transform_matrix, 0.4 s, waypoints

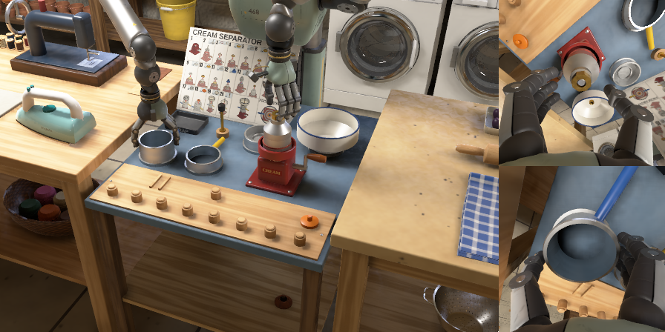R 458 -265 55, -1 0 -100, -58 82 1, 108, tips 0 -64 145, 23 61 147, 0 62 147, -23 61 147. L 437 134 245, 0 0 -100, -63 -78 0, 73, tips 0 45 145, 23 -44 147, 0 -46 146, -23 -44 147. Base. Camera 1735 573 1010, -76 -31 -58, -37 93 -1
right matrix: -0.818 -0.575 -0.005 0.458 -0.575 0.818 0.004 -0.265 0.002 0.006 -1.000 0.055; gripper: 0.108; thumb: 0.000 -0.064 0.145; index: 0.023 0.061 0.147; middle: 0.000 0.062 0.147; ring: -0.023 0.061 0.147
left matrix: 0.777 -0.630 -0.001 0.437 -0.630 -0.777 0.001 0.134 -0.001 0.000 -1.000 0.245; gripper: 0.073; thumb: 0.000 0.045 0.145; index: 0.023 -0.044 0.147; middle: 0.000 -0.046 0.146; ring: -0.023 -0.044 0.147
base: 0.000 0.000 0.000

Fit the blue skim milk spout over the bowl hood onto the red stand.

right matrix: -0.818 -0.575 -0.005 0.457 -0.575 0.818 0.004 -0.265 0.002 0.006 -1.000 0.056; gripper: 0.102; thumb: 0.000 -0.059 0.147; index: 0.023 0.055 0.148; middle: 0.000 0.058 0.147; ring: -0.023 0.055 0.148
left matrix: 0.909 -0.417 -0.001 0.445 -0.417 -0.909 0.002 0.169 -0.002 -0.001 -1.000 0.265; gripper: 0.109; thumb: 0.000 0.064 0.145; index: 0.023 -0.062 0.147; middle: 0.000 -0.064 0.147; ring: -0.023 -0.062 0.147
